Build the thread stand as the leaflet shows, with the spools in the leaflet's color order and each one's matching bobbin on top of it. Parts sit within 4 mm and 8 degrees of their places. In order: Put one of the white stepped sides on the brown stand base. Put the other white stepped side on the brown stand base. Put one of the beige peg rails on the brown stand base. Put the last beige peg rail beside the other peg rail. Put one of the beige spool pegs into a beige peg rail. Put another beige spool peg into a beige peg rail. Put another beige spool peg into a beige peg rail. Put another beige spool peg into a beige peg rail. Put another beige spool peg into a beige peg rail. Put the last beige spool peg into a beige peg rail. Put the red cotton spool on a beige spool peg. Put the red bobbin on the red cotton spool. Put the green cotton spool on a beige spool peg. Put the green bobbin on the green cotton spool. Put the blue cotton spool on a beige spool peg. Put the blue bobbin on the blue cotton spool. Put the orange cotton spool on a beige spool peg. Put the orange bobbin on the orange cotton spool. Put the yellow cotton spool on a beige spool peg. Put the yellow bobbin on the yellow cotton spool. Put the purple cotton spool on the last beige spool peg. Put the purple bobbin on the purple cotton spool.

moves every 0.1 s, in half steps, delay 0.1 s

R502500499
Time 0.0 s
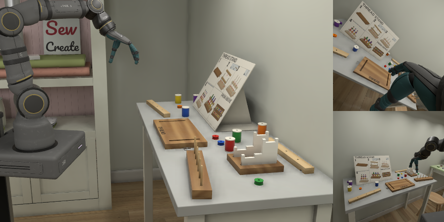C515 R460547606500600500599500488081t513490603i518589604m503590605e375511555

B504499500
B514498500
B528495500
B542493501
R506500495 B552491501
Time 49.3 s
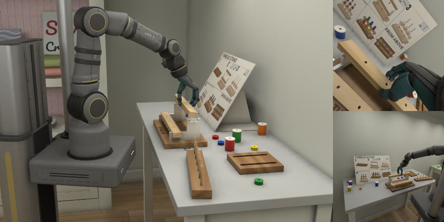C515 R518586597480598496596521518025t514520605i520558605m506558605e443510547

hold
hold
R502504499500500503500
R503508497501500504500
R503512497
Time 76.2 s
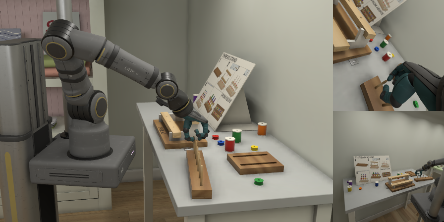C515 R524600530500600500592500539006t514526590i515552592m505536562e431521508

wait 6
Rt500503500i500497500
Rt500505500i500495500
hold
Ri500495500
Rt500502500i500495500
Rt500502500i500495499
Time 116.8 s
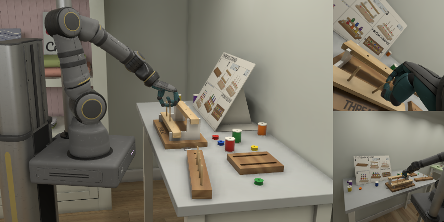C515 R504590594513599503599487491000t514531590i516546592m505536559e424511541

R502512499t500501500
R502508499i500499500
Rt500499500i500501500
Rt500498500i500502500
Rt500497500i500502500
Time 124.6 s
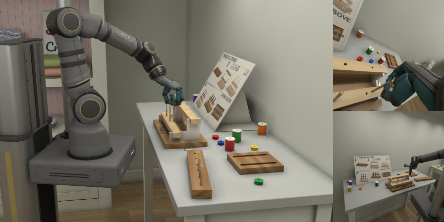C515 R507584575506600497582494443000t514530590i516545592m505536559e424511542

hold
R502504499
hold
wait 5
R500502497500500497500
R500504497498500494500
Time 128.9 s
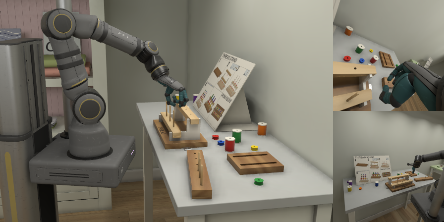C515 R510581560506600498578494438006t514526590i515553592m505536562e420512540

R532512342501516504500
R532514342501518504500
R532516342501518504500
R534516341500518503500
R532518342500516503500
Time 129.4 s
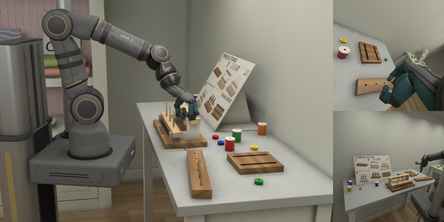C515 R517584528502600500570498429006t514526590i515553592m505536562e421512541

R532522348500516503500
R529532366500514503500
R523542390501512502500
R515544426500508500500
R509540458500506500500
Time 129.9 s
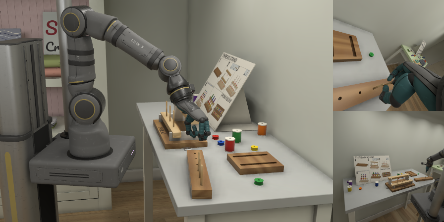C515 R523590500500600501563501422006t514526590i515553592m505536562e436509541

R506526482
hold
hold
hold
hold
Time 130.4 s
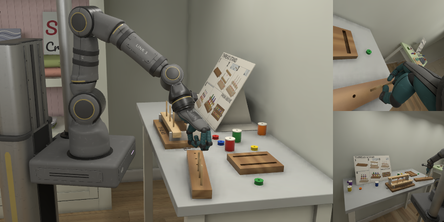C515 R523594496500600501561500421006t514526590i515553592m505536562e442510541

R501516502
R503530503
R501536504
R501532502
R500522500
hold
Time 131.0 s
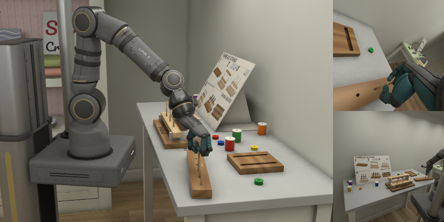C515 R524599497500600500561500421006t514526590i515553592m505536562e444510541

hold
Rt500502500i500497500
Rt500504500i501495500
Ri501495500
Rt500503500i501495500
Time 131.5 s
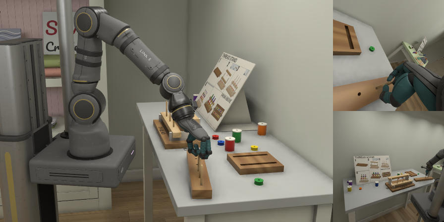C515 R524601497500600500561500421004t514527590i515550592m505536562e446510541

Rt500503500i500495500
Ri500495499
Rt500499500i500499499
Rt500500499i500499499m500500499
Rm500500498
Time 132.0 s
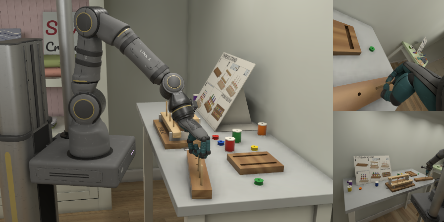C515 R524601497500600500561500421000t514530591i516545592m505536562e445510541

Rt500502499i500498499
Rm500500498
hold
hold
R500482500
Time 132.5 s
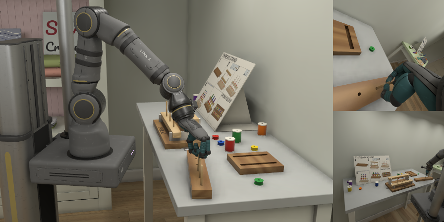C515 R524601497500600500561500421000t514530590i516545592m506536559e445510541

R500462500
R501436504500498500500
R500418516500496500500
R498406549499490498500
R494402587499482498500e415506494
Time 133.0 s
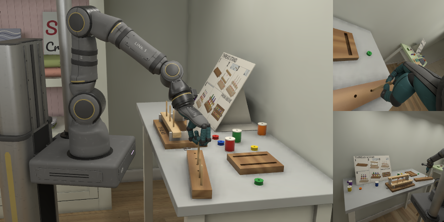C515 R524590498500600500562500422000t514530590i516545592m506536559e440509541

R493414623499474498500
R491432643500470500500
R492454655500468500500
R490468662500468500500
R490478665500468500500
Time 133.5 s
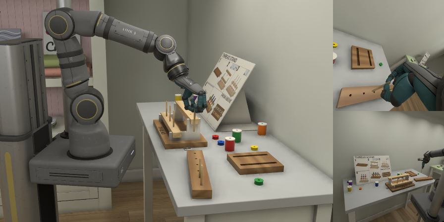C515 R522575525502600499576498435000t514530590i516545592m506536559e424511540

R490484665500468500500
R490488665500466500500
R491488667502466499500
R491488667502466499500
R491490667502466499500
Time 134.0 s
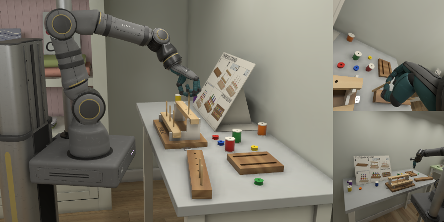C515 R519571560503600499589496455000t514530590i516545592m506536559e422512539

R491490667500466497500
R490490665502466499500
R490492665502466499500
R491496661502466499500
R493512644502470499500
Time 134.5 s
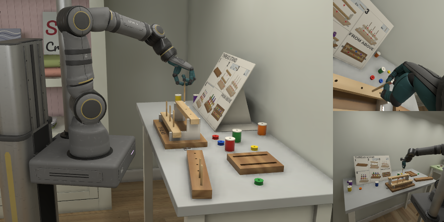C515 R517569595505600499597495478000t514530590i516545592m506536559e431510544

R494528619503474497500
R496540578
R499540541
R501528513
R501514502500498500500
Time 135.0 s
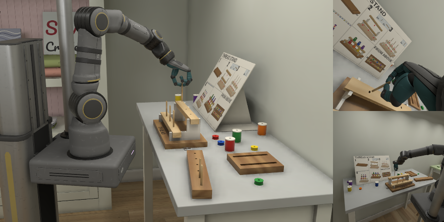C515 R516574614506600500599494491000t514530590i516545592m506536559e443510551

hold
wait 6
R500500497
R500502497501500502500
R500504497
R502506499
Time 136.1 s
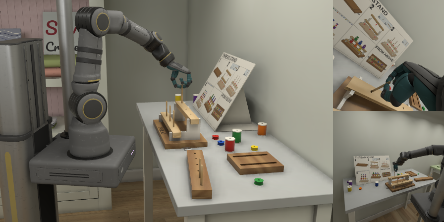C515 R516576614506600500599494492000t514530590i516545592m506536559e444510551

R502508499
R502508499
hold
hold
hold
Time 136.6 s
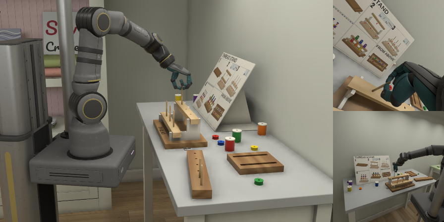C515 R516578615505600500600495492000t514530590i516545592m506536559e444510552

R500504497
R500506497
R502510499
R502512499
R502514499501500502500
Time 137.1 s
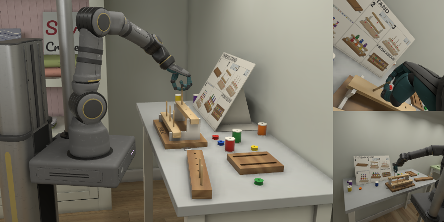C515 R516579615505600500600495492000t514530590i516545592m506536559e444510552

R500512497t501501500i500499500
R500508497
Rt500499500i500501500
Rt500498500
Rt500497500i500502500
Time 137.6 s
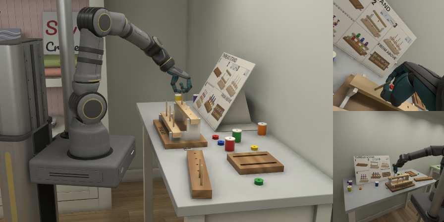C515 R516581615505600501600495492000t515529590i516545592m506536559e445510552

Rt500497500i500503500
Rt500496500i499507500m500500501
Rt500498500m500500502
hold
Rt500501500m500500502
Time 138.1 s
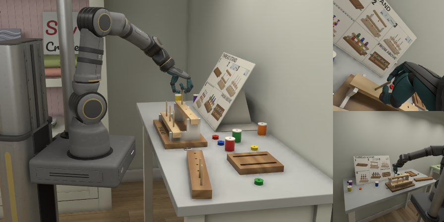C515 R516581615505600501600495492007t515525590i515552592m506536561e445510552

hold
hold
R502484499
R502466493i500499499
R503446476500504500500i500499500
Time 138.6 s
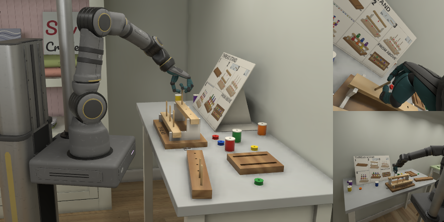C515 R516581615505600501600495492006t514526590i515553592m506536562e445510552

R504442449500508500500
R506456410500516500500
R509480376501522502500
R509502355500526503500e439502457
R509514346500528503500
